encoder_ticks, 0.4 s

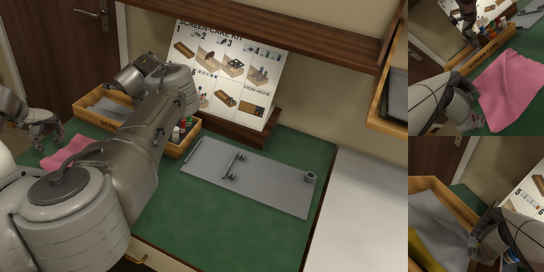R joints 85 10 -96 42 -112 45 -121, 765 97 59, 1 -1 -100, 99 12 1, 24, tips 15 30 134, 25 70 135, 7 71 135, -11 43 70. L joints 18 64 -51 136 22 -71 64, 480 262 64, -7 1 -100, -98 16 7, 40, tips 14 -23 134, 26 -79 136, 7 -79 135, -11 -43 71. Torso joints 737. Base. Camera -63 -428 800, 72 24 -65, 39 -92 9
3014,2162,959,2531,769,2557,675,24,15,30,134,25,70,135,7,71,135,-11,43,70,2258,2777,1471,3600,2295,1235,2774,40,14,-23,134,26,-79,136,7,-79,135,-11,-43,71,737,0,0,2048

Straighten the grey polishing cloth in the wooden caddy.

3027,2169,967,2543,783,2574,667,36,14,25,134,25,76,135,7,77,135,-11,43,72,2258,2777,1471,3600,2295,1235,2774,40,14,-23,134,26,-78,136,7,-78,135,-11,-43,71,737,0,0,2048
